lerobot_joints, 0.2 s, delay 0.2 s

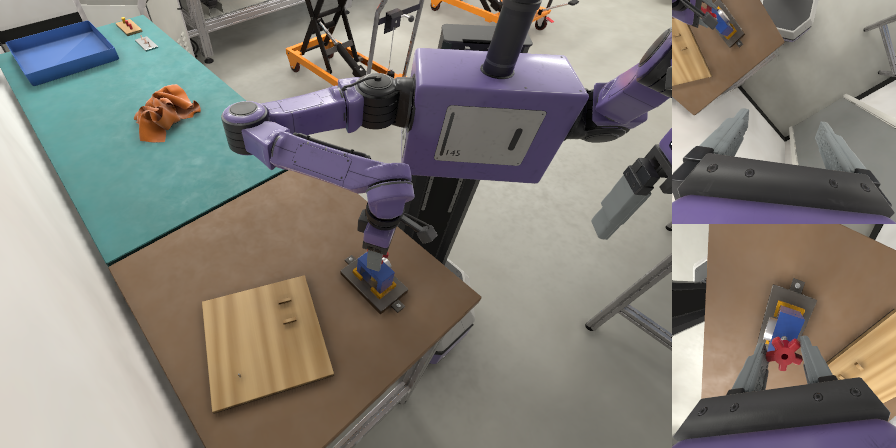R joints 89 70 97 136 -48 -115 -150, 361 -217 119, 0 0 -100, 96 -27 0, 46. L joints 144 -9 29 32 48 -146 84, 530 63 460, 0 0 -100, 0 100 0, 94. Torso joints 736. Base. Camera 825 -265 787, -63 -6 -78, -10 100 1
{"right_j1.pos": 88.9, "right_j2.pos": 70.1, "right_j3.pos": 96.5, "right_j4.pos": 135.6, "right_j5.pos": -47.9, "right_j6.pos": -115.5, "right_j7.pos": -150.5, "right_grip.pos": 48, "left_j1.pos": 144.3, "left_j2.pos": -9.3, "left_j3.pos": 29.4, "left_j4.pos": 32.1, "left_j5.pos": 48.1, "left_j6.pos": -146.3, "left_j7.pos": 84.0, "left_grip.pos": 100, "t1.pos": 735.6, "forward.pos": 0.0, "left.pos": 0.0, "turn_left.pos": 0.0}

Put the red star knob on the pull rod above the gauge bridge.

{"right_j1.pos": 88.0, "right_j2.pos": 70.0, "right_j3.pos": 96.1, "right_j4.pos": 135.7, "right_j5.pos": -49.5, "right_j6.pos": -114.5, "right_j7.pos": -150.9, "right_grip.pos": 38, "left_j1.pos": 144.3, "left_j2.pos": -9.3, "left_j3.pos": 29.4, "left_j4.pos": 32.1, "left_j5.pos": 48.1, "left_j6.pos": -146.3, "left_j7.pos": 84.0, "left_grip.pos": 100, "t1.pos": 735.6, "forward.pos": 0.0, "left.pos": 0.0, "turn_left.pos": 0.0}
